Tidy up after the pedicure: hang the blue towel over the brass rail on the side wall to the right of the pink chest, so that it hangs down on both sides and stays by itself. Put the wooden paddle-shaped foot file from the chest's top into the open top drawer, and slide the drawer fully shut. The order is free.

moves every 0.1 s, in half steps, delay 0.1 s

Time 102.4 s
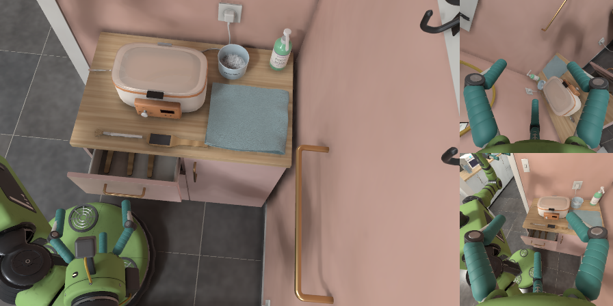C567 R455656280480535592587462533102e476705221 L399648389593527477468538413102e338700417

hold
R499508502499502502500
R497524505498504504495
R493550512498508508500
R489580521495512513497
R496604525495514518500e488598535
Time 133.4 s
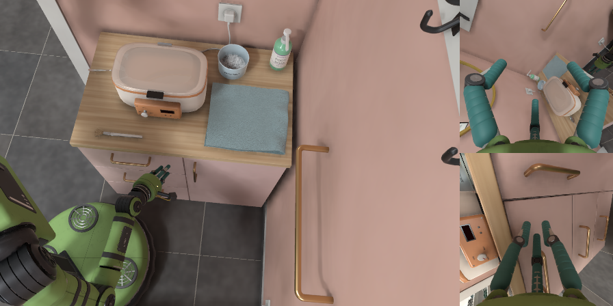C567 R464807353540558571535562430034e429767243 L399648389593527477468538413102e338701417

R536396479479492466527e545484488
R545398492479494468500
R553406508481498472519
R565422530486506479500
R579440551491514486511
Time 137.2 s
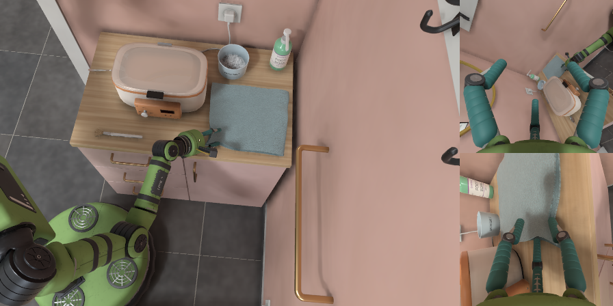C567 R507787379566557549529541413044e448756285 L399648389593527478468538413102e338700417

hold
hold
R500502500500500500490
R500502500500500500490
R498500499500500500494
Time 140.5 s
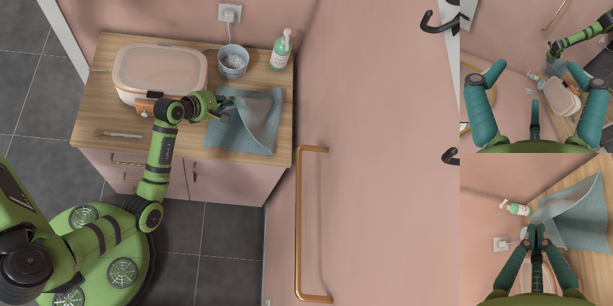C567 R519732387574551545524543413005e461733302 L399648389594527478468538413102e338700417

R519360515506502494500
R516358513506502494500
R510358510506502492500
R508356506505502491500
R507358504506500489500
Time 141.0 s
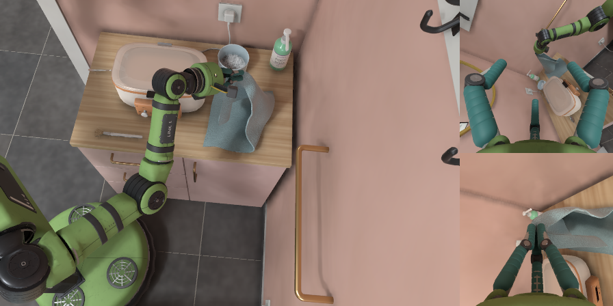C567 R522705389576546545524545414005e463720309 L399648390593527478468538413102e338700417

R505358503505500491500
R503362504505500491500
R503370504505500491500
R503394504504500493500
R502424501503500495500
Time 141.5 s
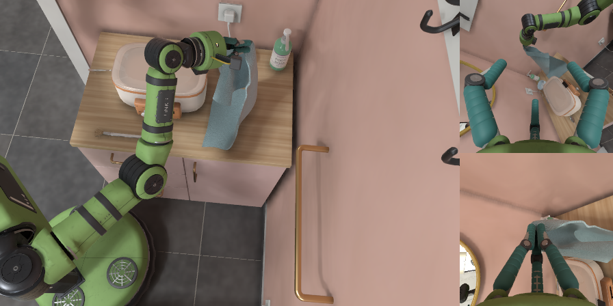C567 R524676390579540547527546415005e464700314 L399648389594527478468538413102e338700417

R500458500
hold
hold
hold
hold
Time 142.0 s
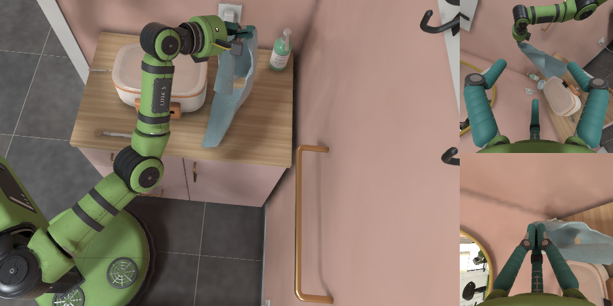C567 R524666391580538547528546416005e463692315 L399648390593528478468538413102e338700417

hold
hold
hold
hold
R504514502
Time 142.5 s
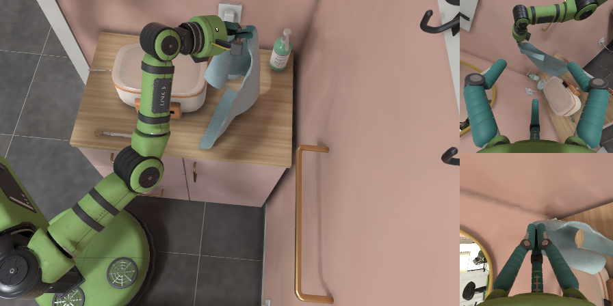C567 R524666391580538547528546416005e463692315 L399648389593527478468538413102e338700417

R505534503499500502500
R511568506498500504500
R513596509497500505500
R517620511497500505500
R518632512496500507500e498576492
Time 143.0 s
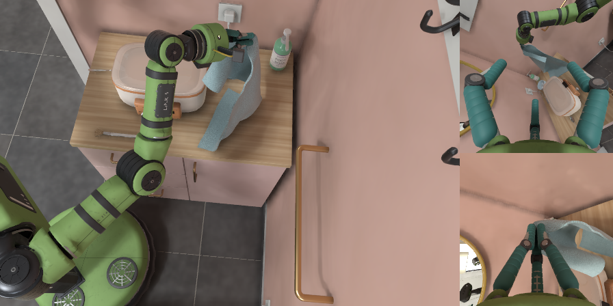C567 R526678392579540547527546415005e464701313 L399648389593527478468538413102e338700417

R518638512496500507500e493576492
R517638511495500509500
R511638508496500507500
R503636504496502507500
R486632492496504507500
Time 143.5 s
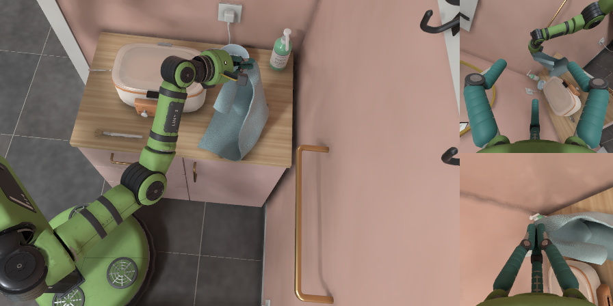C567 R529706394577545545524544414005e463716311 L399648390593527478468538413102e338700417

R468628483495506509500
R453626473495506509500
R445622468495508509500
R435620465496508507500
R430614465496510507500
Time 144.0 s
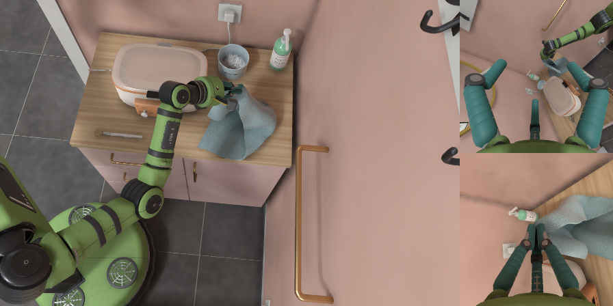C567 R522731390576551541519543412005e459730306 L399648390593528477468538413102e338700417

R421610465496510507500e450582466
R414602465496508507500
R407600466497508505500
R405596465497508505500
R402592468497508505500
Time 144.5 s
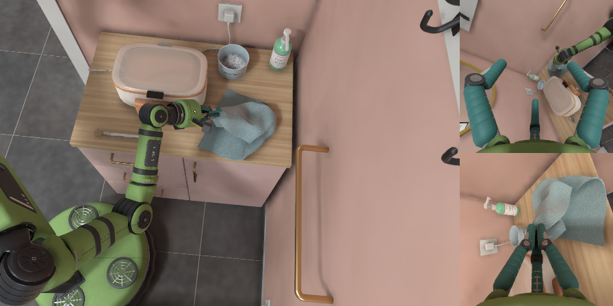C567 R506753383576555535512542410005e450747299 L399648390593528477468538413102e338700417

R401582472498508504500
R400572476498508504500
R397562481499508502500
R396554483
R397550485500506500500
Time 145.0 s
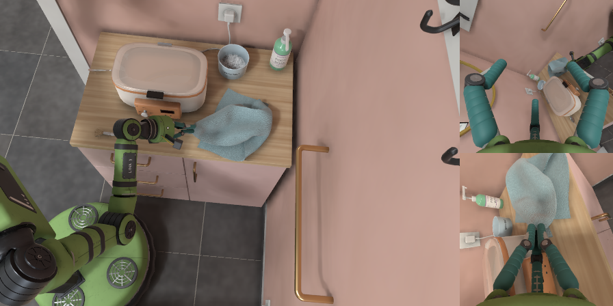C567 R485770377576557531506541409005e438758293 L399648389593528477468538413102e338700417

R397548485500506500500
R397550488500506500500
R406550488500506500500e461512493
R419546491500504500513e481506497
R446538491500504500500e496502498
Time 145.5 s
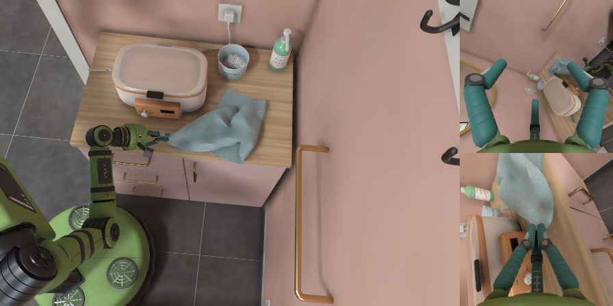C567 R462782374577557527502541409006e425763290 L399648389593527478468538413102e338700417

R469526495499502502538
R486508497
R494490499499500502530
R494466499
R496444498500500500507e514490512
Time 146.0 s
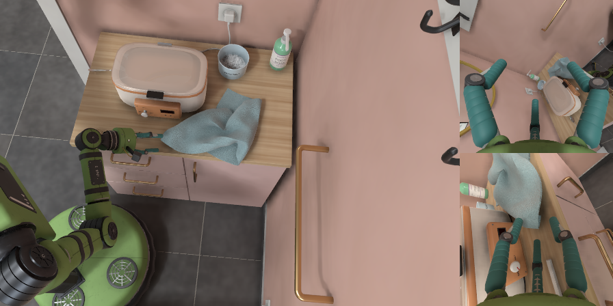C567 R456784373578557526501541409059e425763290 L399648389593528478468538413102e338700417

R498424499e520486518
R509416500500498500508
R535426507500496500500
R566440513500494500510
R599458519500490500500
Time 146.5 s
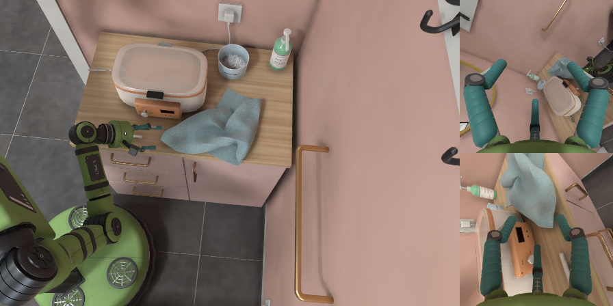C567 R458769373577557528502541409077e431760294 L398648389594527478468538413102e338701417

R618468525500488500510
R631476527500486500500
R633478528500486500506
R629486526500488500500
R621492524500490500500
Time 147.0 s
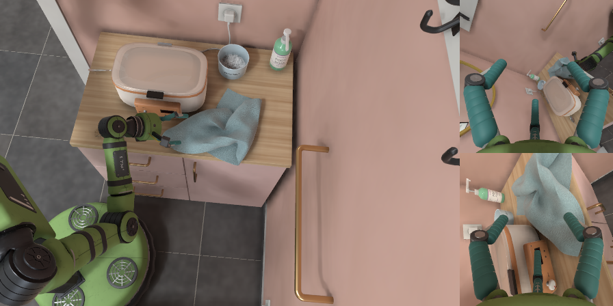C567 R481764378575558533509541409099e442755294 L399648389593527478468538413102e338701417

R613504522
R607514521503496499503
R599520519
R591520517
R573516512500500500500
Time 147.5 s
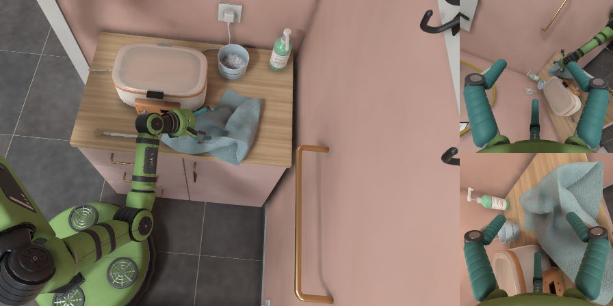C567 R504764383573558537513541410102e452748295 L399648389594527478468538413102e338700417

R553512508
R529508504
hold
hold
hold
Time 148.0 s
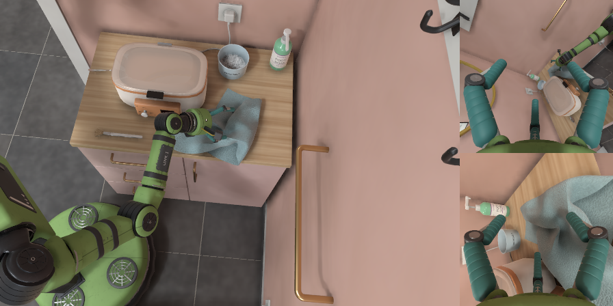C567 R515767385573558537513541410102e455744297 L399648389594527478468538413102e338700417

R502510501
R504520502
R508536502
R511546501
R512554502
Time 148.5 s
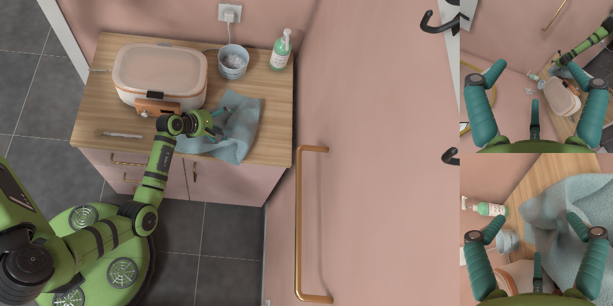C567 R516770385573558537513541410102e455744297 L399648389593527478468538413102e338700417

R512554502
R508548502
R506540501
R502530501
R501522498500500500490
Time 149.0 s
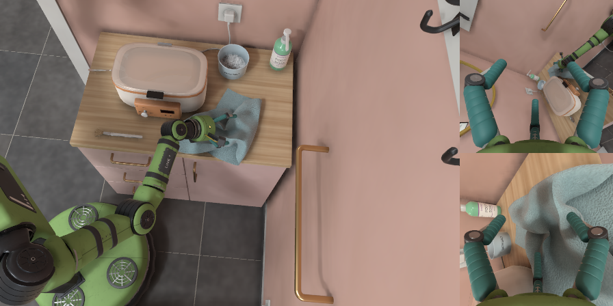C567 R518780385573558537513541410102e454745298 L399648389593528478468538413102e338700417

R496514498500500500490
R495508497500500500490
R493504496500500500490
R493504496500500500490
R494506494500500500490
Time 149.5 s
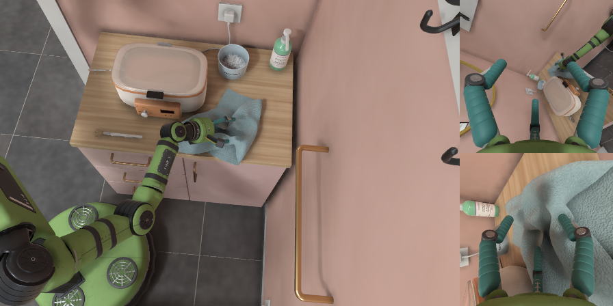C567 R517782385573557537513541410081e453745298 L398648389594527478468538413102e338700417

R493506496500500500490
R495506497500500500490
R495508497500500500490
R496508498500500500490
R496508498500500500490
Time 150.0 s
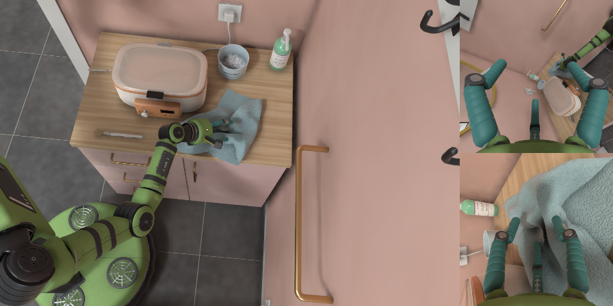C567 R516783384573557537513541410058e452746297 L398648389593527478468538413102e338701417

R498504499502500501490
R500504500502500501490
R500502500502500501493
R500502500500500500490
R500500500500500500490
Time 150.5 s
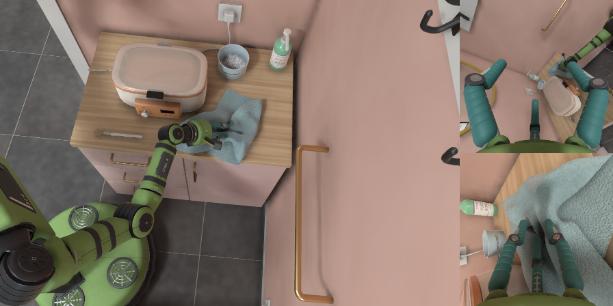C567 R516784384573557537513541410032e452747297 L399648389593527478468538413102e338700417

R500500500
hold
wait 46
R500500500500500500490
R502500501500500500490
R502498501500500500490
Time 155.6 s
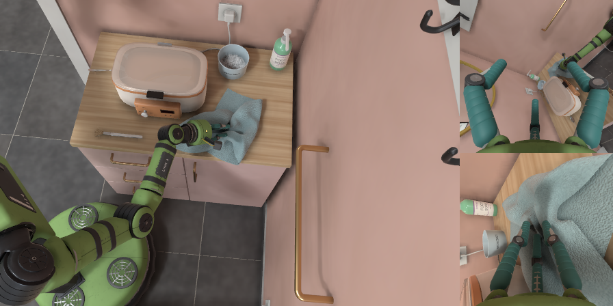C567 R516784384573557537513541410015e452747296 L399648389593527478468538413102e338700417

R502496501500500500492
R502494501500500500493
R502496501500500500494
R502496501
R502492501
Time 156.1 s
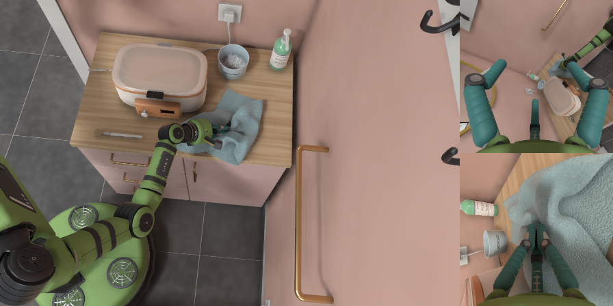C567 R516783384573557537513541410002e452747297 L399648389593527478468538413102e338700417

R500482500500500500495
R501460498
R501440498
R504412497500502500500
R505392496
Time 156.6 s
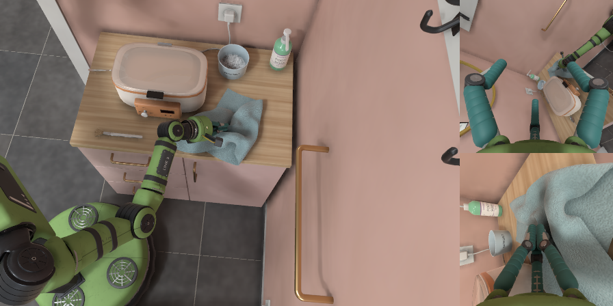C567 R516776384573557537513541410002e453746296 L399648389593527478468538413102e338700417

R506374494501504498500
R506366492
R506362492502504496500e522464519
R509358491502504496500
R506358492
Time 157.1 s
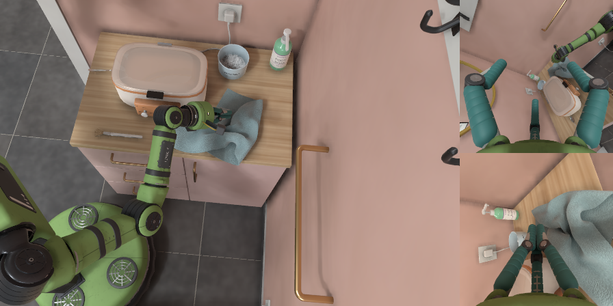C567 R517747382575556536512542410002e459739298 L399648389593527477468538413102e338701417

R506358492499504497500
R506358492499504497500
R506358492501506498500
R506364492501506498500
R506372492502504496500
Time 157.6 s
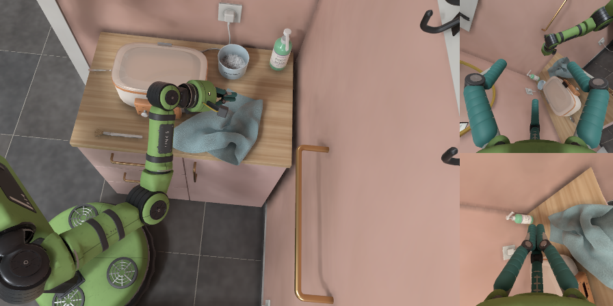C567 R519717381577554534510542410002e465725304 L399648389593527478468538413102e338701417

R506398494
R505426496501502498500
R503458499
hold
R500494500
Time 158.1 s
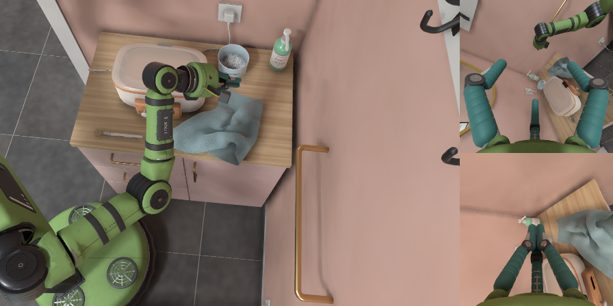C567 R520702380578553533509542410002e466716307 L399648389593527478468538413102e338701417

hold
hold
hold
R501514503500500500510
R503532504500498500520
R502564508499498502500
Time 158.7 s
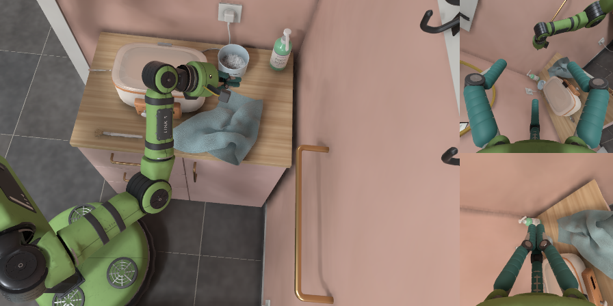C567 R520703380578553533509543410014e466717307 L399648389593527478468538413102e338700417

R506590510499496502518
R507614513499496502500
R507626513499496502527e481566481
R506632514498496504500
R506632514498496504527
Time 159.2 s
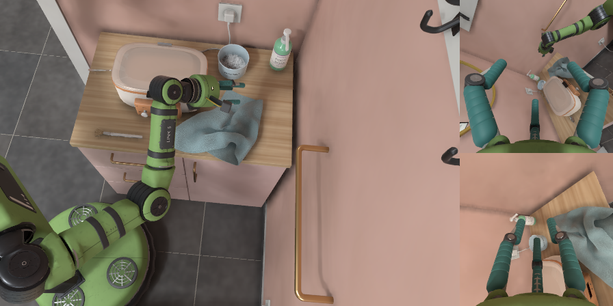C567 R521720382577554534510542410051e464726304 L399648389593528478468538413102e338700417

R506632514498496504500
R506632514499496502527
R506632514499494502500
R506630514499494502514
R507624513
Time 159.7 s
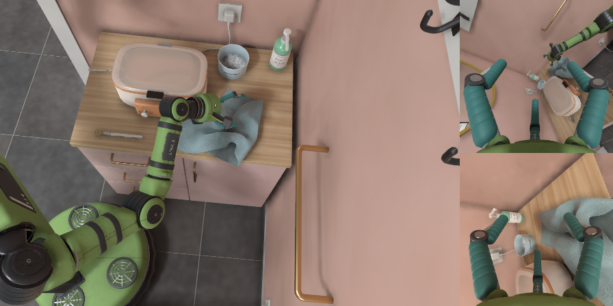C567 R522751385575556536512541410099e459737300 L399648389593528478468538413102e338700417

R506618510
R508606506501498503500
R508598506
R506582506
R505570503500500500500
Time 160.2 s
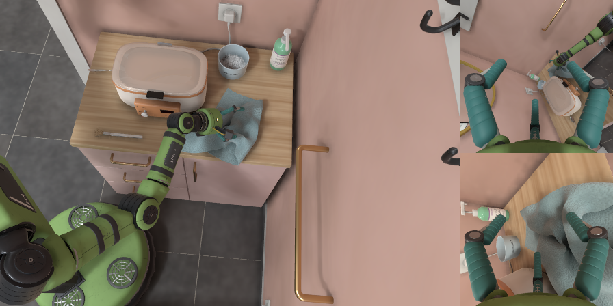C567 R524774387573557537513541410101e455740302 L399648389593528478468538413102e338700417

R502554501
R500542500
R500530500
R500524500500500500490
R498514499500500500490
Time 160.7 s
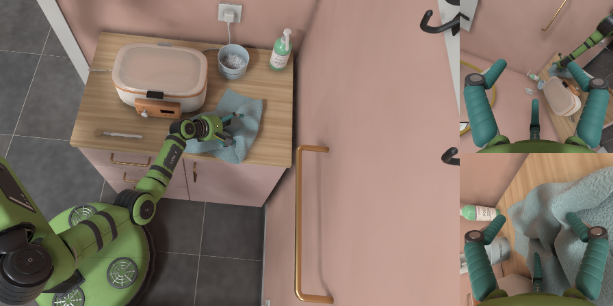C567 R524784388573557537513541410101e454739304 L398648389594527478468538413102e338700417

R495508497500500500490
R493504496500500500490
R493506496500500500490
R495506497500500500490
R495508497499500502490
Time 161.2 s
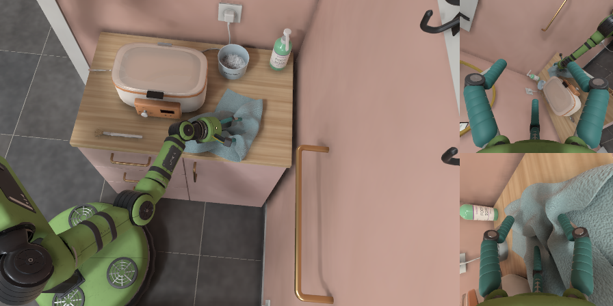C567 R523785387574557537513541410077e453741303 L398648389594527478468538413102e338701417

R495508497499500502490
R495508497499500502490
R495508497500500500490
R496508498502500501490
R498508499502500501490
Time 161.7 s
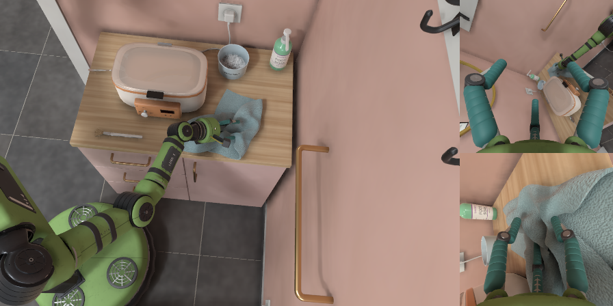C567 R522786387574557536513541410050e453742302 L398648389593527478468538413102e338701417

R498506499501500503490
R500506500499500502493
R501504498499500502490
R501504498500500500490
R500504500
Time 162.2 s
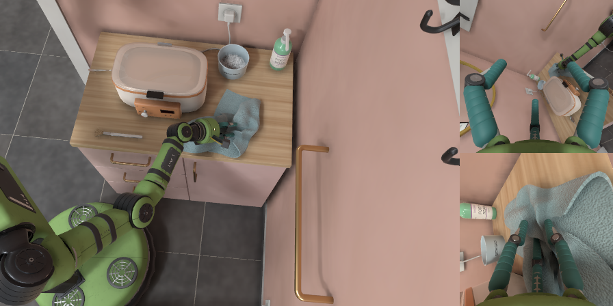C567 R522786386573557537513541410031e453742302 L398648389593527478468538413102e338701417

hold
R500504500500500500490
R501502498499500502490
R501502498499500502491
R503500499499500502491
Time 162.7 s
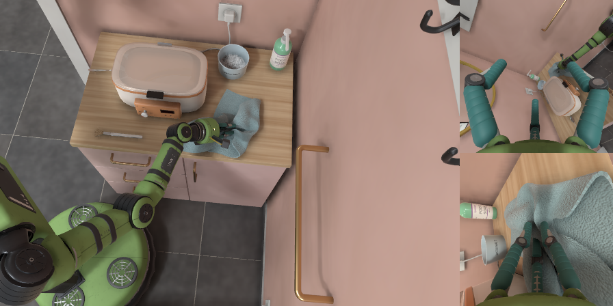C567 R522786387573557537513541410017e453742302 L398648389593527478468538413102e338700417

R504498500500500500492
R504498500500500500493
R503498499498500499493
R500500500498500499494
R500500500
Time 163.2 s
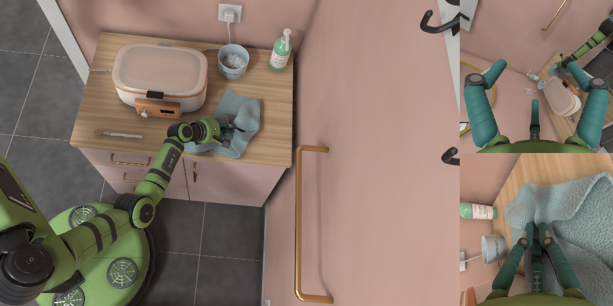C567 R522786387573557537513541410012e453742302 L399648389593527478468538413102e338700417

hold
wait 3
R500492500
R500482500
R501460498
R501438498500502500500
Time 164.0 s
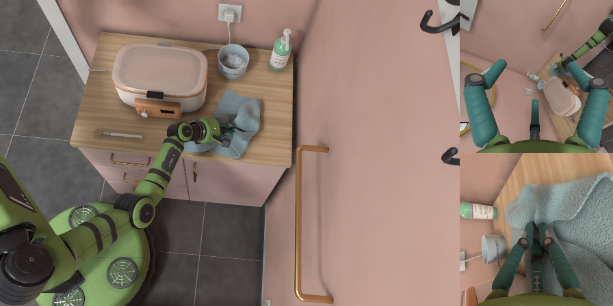C567 R522784387573557537514541410012e454742301 L399648390593527478468538413102e338700417

R500410496
R501388494501504498500
R503372490
R502362488501506498500
R502356488499506497500e520470509
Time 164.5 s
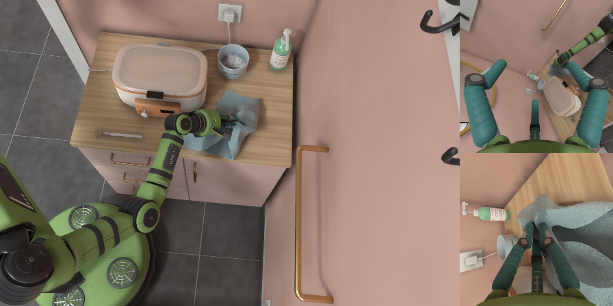C567 R522767386574557536512542410012e457741299 L399648389593527477468538413102e338701417

R500356487500506496500
R502354488500506496500
R502354488502506496500
R502356488501508498500
R500356487
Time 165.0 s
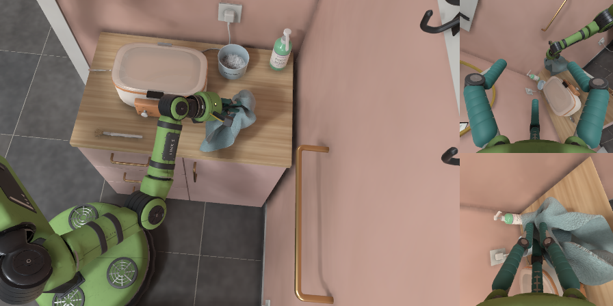C567 R523734383576555534510542410012e463731302 L399648389593527477468538413102e338700417

R500356487499508497500
R500356487
R500362487500506496500
R502370488501506498500
R501394489501506498500
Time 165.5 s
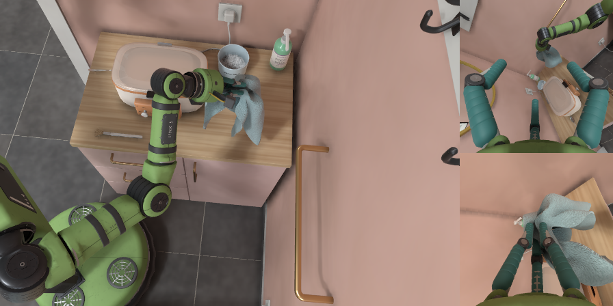C567 R523707380578554532508542410012e466718307 L399648390594527478468538413102e338700417

R501424494501506498500
R500458496
hold
hold
hold
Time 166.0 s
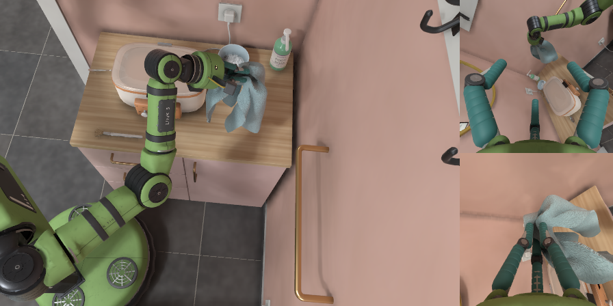C567 R523692379579553530506543410012e467707310 L399648390593527478468538413102e338701417

hold
hold
hold
hold
hold
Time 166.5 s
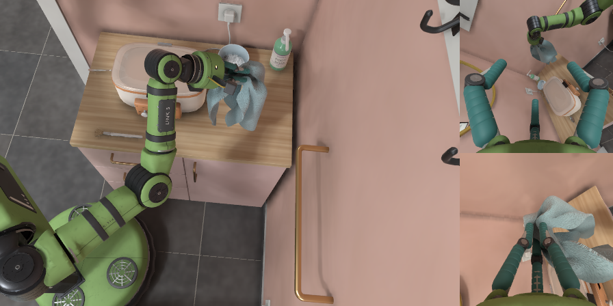C567 R523692379579553530506543410012e467707310 L399648390593527478468538413102e338700417

hold
hold
hold
hold
hold
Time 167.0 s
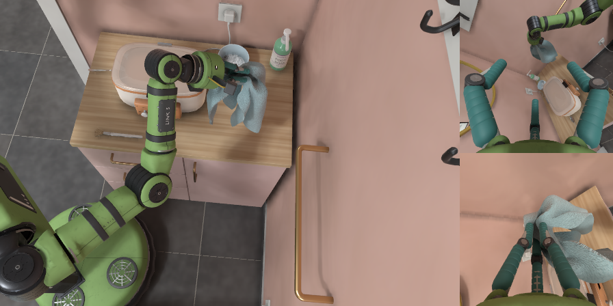C567 R523692379579553530506543410012e467707310 L399648389593527478468538413102e338700417

hold
hold
hold
hold
hold
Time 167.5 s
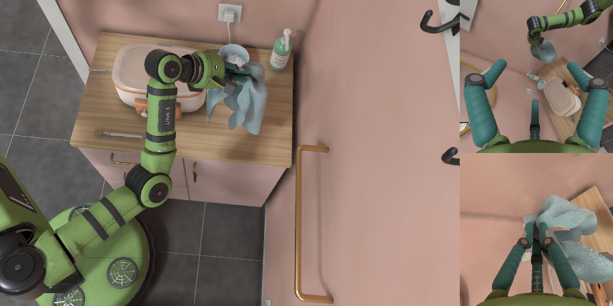C567 R523692379579553530506543410012e467707310 L399648389593527478468538413102e338700417

hold
hold
hold
hold
hold
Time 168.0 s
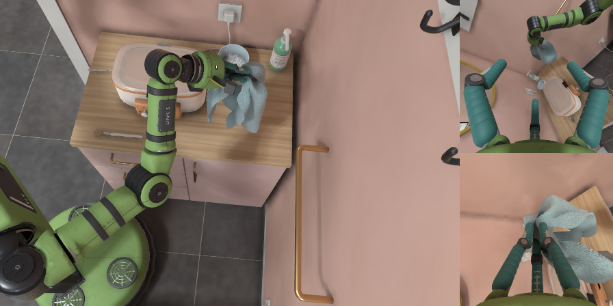C567 R523692379579553530506543410012e467707310 L399648389593527478468538413102e338700417

hold
hold
hold
hold
hold
